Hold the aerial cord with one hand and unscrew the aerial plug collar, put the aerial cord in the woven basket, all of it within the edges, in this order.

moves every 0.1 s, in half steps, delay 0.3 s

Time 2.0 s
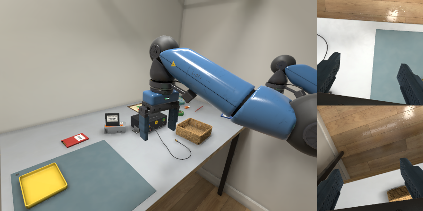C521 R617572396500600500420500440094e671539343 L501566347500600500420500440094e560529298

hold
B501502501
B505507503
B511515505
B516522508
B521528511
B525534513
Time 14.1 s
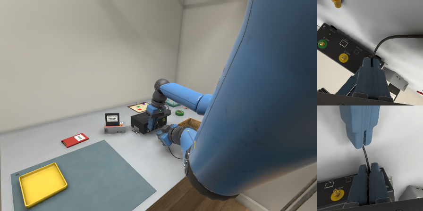C521 R494606422489599509427498431007e558547362 L504608413455546577434541437001e523549296

R504500506539500461500
R504498506537500459500
R504498506535500461500
R504500506535500463500
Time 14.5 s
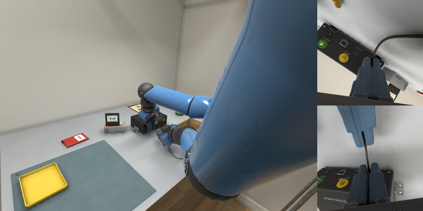C521 R495605423520590538434541437007e549544358 L504608413455546577434541437001e523549296

R504498504529500471500
R502498504521498479500e444452508
R502498504512500486500
R502500502504500496500
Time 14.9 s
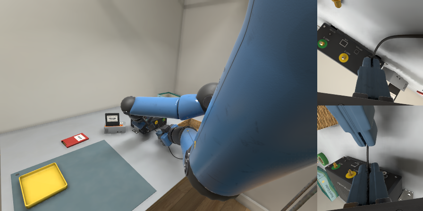C521 R495605423544567560451574454007e536535357 L504608413455546577434541437001e523549296

hold
hold
R502500502498500502510
R500502500494500506500
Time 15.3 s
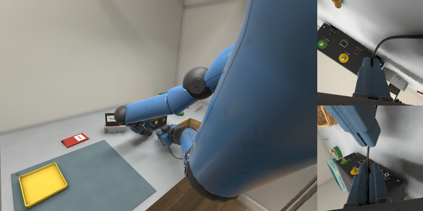C521 R495605423548558565457581459007e530529358 L504608414455546577434541437001e523549296

R500504500488500514500
R500504500479500521500
R500506500469500531500
R498504500461500539500
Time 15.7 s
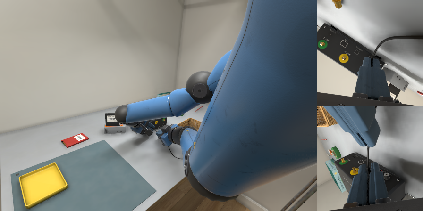C521 R495605423546562564455578457007e535535357 L504608414455546577434541437001e523549296

R498504498457500545500
R498502496454500549500
R496502494452500550500
R496500496452500550500
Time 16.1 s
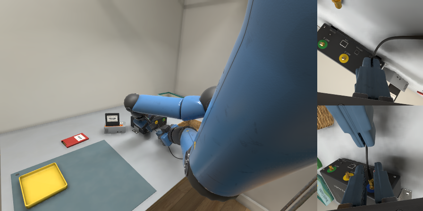C521 R495606423527585545438551441017e549544358 L504608414455546577434541437001e523549296

R496500496452500550500
R496500496450500550500
R494498496450500550500
R494496496452500550500
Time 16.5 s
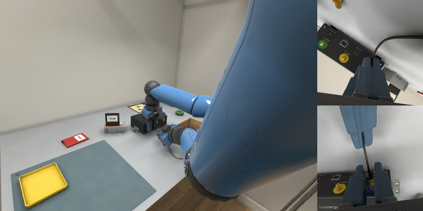C521 R494606422492599511428502431017e560548363 L504608414455546577434541437001e523549296

R496496496452500550500
R498498496452500550500
R498496500461500543500
R500496500473500529500
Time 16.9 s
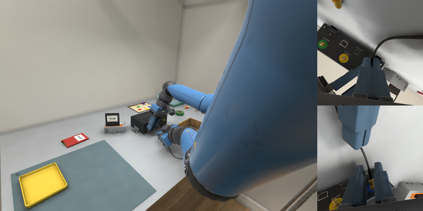C521 R493606421455586476437451440017e566546372 L504608414455546577434541437001e523549296

R500496498485500516500
hold
hold
hold
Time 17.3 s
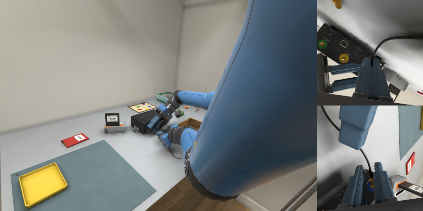C521 R493605421434562457455422457017e567541381 L504608414455546576434541437001e523549296

R500500500500500498483
R500502500502500496500
R500500500510500488500
R502502500519500481500
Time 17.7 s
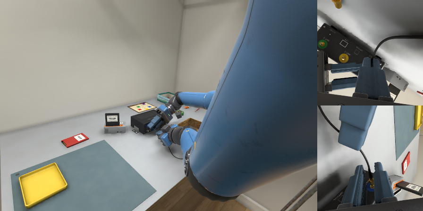C521 R493605421434561456456421457017e567541381 L504608414455546577434541437001e523549296

R502504500529500471500
R504504502535500461500
R504504502539500457500
R504504502541500457500
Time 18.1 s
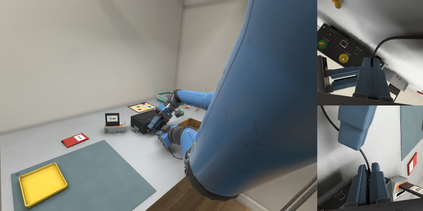C521 R493605421442572463447432449008e567545374 L504608413455546577434541437001e523549296

R504502502541500459500
R504502502541500459500
R504500502539500457500
R504500502539498457500
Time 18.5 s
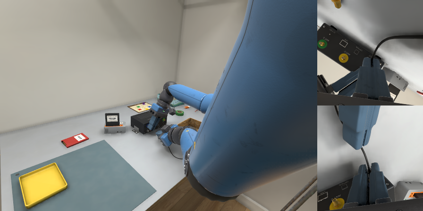C521 R494606422470595490431471434007e563548366 L504608413455546577434541437001e523549296

R504500504539498457500
R504500504539500457500
R504500502539500457500
R502498502539498459500
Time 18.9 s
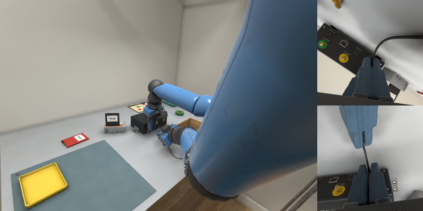C521 R494606422502598521429517432007e555546360 L504608414455546577434541437001e523549296

R502500502537498461500
R502500502533500463500
R502498502527500471500
R500500502521498479500
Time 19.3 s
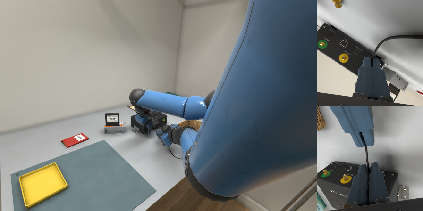C521 R495606423532580550441559444007e544541357 L504608414455546577434541437001e523549296

R500500500513500484500
R500500500504500494500
hold
hold
